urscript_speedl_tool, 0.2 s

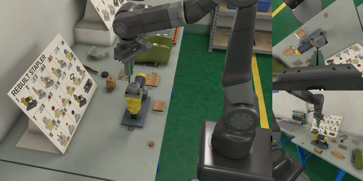R -22 649 926, 0 100 0, -63 0 -77, 3. Base. Camera 1673, 0 62 78, 100 -1 0

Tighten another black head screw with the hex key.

speedl(in_tool([0.000, -0.001, 0.002, -0.01, -0.03, -1.03]), a=5)
rq_move(255)
set_base([0.000, 0.000, 0.00])
